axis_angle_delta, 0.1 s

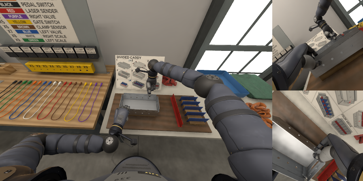R 571 -81 868, -72 -5 -70, 70 4 -72, 3, tips 15 30 124, 16 52 125, 6 43 73, -10 41 65, -21 39 59. L 431 64 866, 70 -14 -70, -68 14 -72, 0, tips 15 -38 125, 15 -62 126, 6 -44 74, -10 -41 66, -21 -39 60. Base. Camera 130 3 1392, 68 2 -74, 3 -100 0

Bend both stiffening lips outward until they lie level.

right position: 0.0 0.0 0.0; rotation: 0.20 0.97 0.11 0.1; gripper: 0.0; thumb: 0.3 3.1 -1.4; index: 0.5 -2.5 -1.4; middle: 0.1 0.0 -0.3; ring: 0.0 0.0 -0.3; little: 0.1 0.0 -0.2
left position: 0.0 0.0 0.0; rotation: -0.04 -0.99 0.13 0.1; gripper: 0.1; thumb: 0.2 -1.6 -0.7; index: 0.4 2.0 -0.7; middle: 0.0 0.0 -0.3; ring: 0.0 0.0 -0.3; little: 0.0 0.0 -0.2
base: 0.0 0.0 0.0
